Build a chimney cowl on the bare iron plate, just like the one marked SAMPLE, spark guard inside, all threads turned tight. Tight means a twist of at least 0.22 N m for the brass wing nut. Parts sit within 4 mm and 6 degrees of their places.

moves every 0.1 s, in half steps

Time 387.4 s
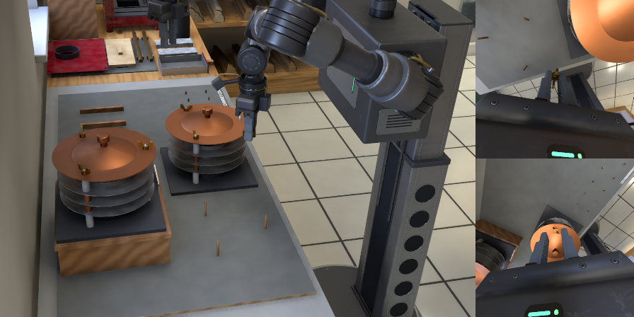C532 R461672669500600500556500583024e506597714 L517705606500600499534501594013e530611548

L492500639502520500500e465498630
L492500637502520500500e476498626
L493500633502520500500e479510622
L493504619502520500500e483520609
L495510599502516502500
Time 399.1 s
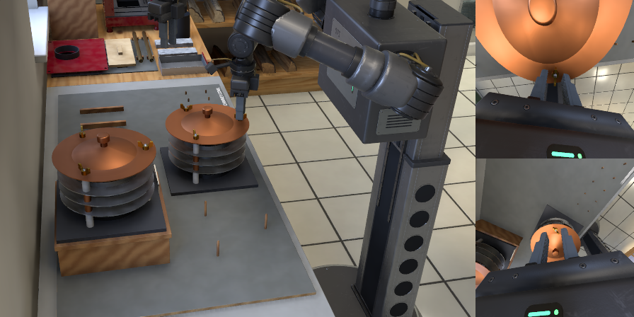C532 R461672669500600500556500583024e506597714 L512712645500600500510500599022e519622588

L500514500
L500514500498500500478
hold
hold
hold
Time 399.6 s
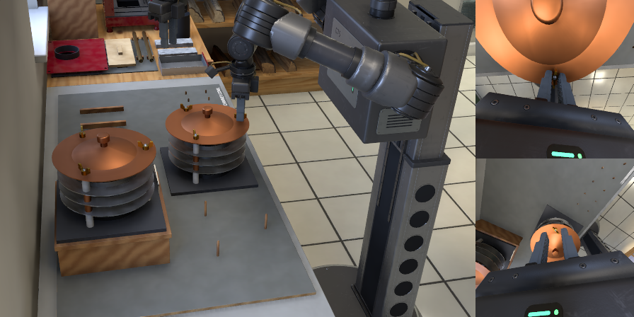C532 R461672670500600500556500583024e506597714 L512714645500600500507500600013e519623588

L500504498500508500500
L500504498500546500500
L500504498500588500500
L500504498500612500500
L500504498500620500500
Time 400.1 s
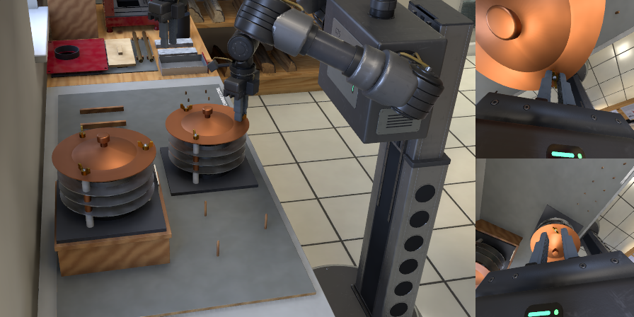C532 R461672670500600500556500583024e506597714 L512714645500600500562500579012e520621589

L500502498500620500500e512474510
L500502498500622500500
L500502498500622500500
L500502498498622500500
L500502498498622500500
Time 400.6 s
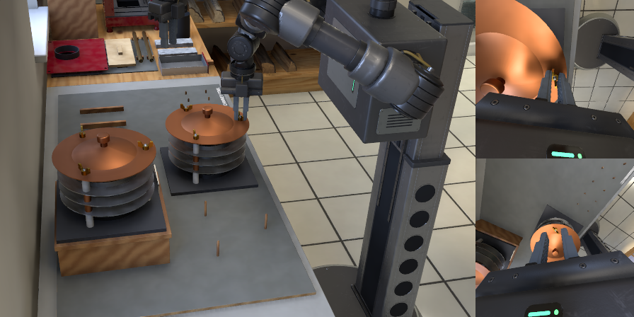C532 R461672670500600500556500583024e506597714 L512714645500600500599500488012e523615591

L500502498498616500500
L500502498500576500500e512482512
L500502498500534500500
hold
hold
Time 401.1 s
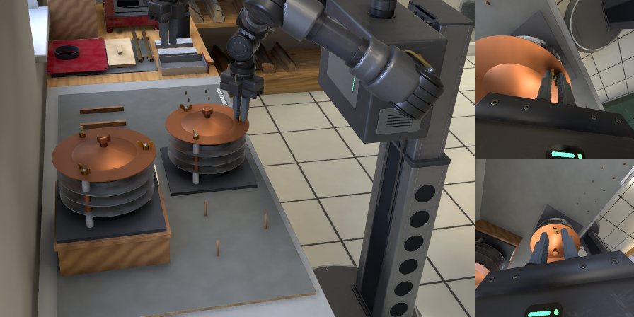C532 R461672670500600500556500583024e506597714 L512714645500600500585500447013e525612593

L500502498500504500510
hold
hold
hold
L500496500
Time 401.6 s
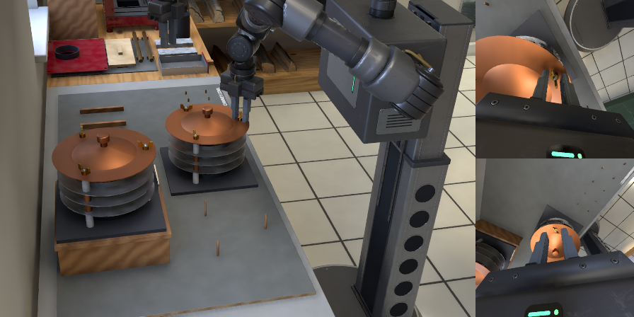C532 R461672670500600500556500583024e506597714 L512715645500600500584500446023e525612593

L500480500
L502462498
L512448490
L526442478500500500537
L541440465
